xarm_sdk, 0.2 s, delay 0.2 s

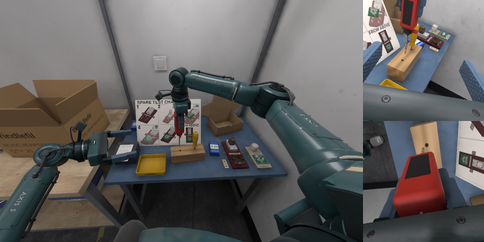R 539 -173 1071, -1 0 -100, 99 -17 -1, 42. L 471 44 1084, 11 -98 -19, -99 -11 0, 110. Camera 112 -29 1412, 76 -27 -59, -33 -94 0
right.set_servo_cartesian([538.7, -172.9, 1070.8, -179.2, 0.2, 80.4])
right.set_gripper_position(323)
left.set_servo_cartesian([471.4, 43.9, 1083.6, -178.7, -79.0, -84.7])
left.set_gripper_position(850)

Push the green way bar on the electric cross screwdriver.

right.set_servo_cartesian([484.0, -134.7, 1058.8, -179.4, 0.3, 98.7])
right.set_gripper_position(246)
left.set_servo_cartesian([463.9, -22.0, 1024.2, -180.7, -75.0, -77.4])
